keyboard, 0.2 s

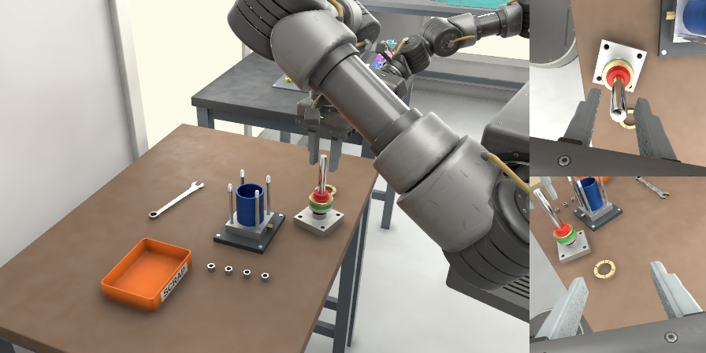R 217 503 1105, -69 50 -52, -60 0 80, 66. L 117 505 874, 0 100 0, -78 0 62, 36. Base. Camera 658, 0 53 85, 100 0 0

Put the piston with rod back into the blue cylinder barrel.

L> x33
